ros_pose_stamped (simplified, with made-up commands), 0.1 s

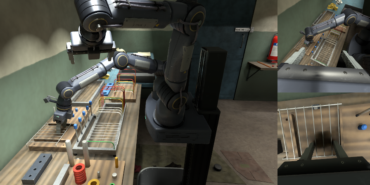R 613 169 898, 24 0 -97, -1 -100 0, 57. L 363 349 1307, 28 -71 -64, -93 -37 0, 110. Base. Camera 180 951 1445, 4 -92 -39, -100 -4 0
right_pose: {position: {x: 0.6128, y: 0.1688, z: 0.8981}, orientation: {x: -0.992, y: 0.005, z: -0.122, w: 0.000}}
right_gripper: {position: 0.0568}
left_pose: {position: {x: 0.3634, y: 0.3493, z: 1.3074}, orientation: {x: 0.750, y: -0.508, z: 0.349, w: 0.239}}
left_gripper: {position: 0.1100}
base: {forward: 0.0000, left: 0.0000, turn_left: 0.000}

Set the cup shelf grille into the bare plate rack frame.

right_pose: {position: {x: 0.6126, y: 0.1687, z: 0.8980}, orientation: {x: -0.992, y: 0.005, z: -0.122, w: 0.001}}
right_gripper: {position: 0.0168}
left_pose: {position: {x: 0.3636, y: 0.3492, z: 1.3073}, orientation: {x: 0.750, y: -0.508, z: 0.349, w: 0.239}}
base: {forward: 0.0001, left: 0.0000, turn_left: 0.000}
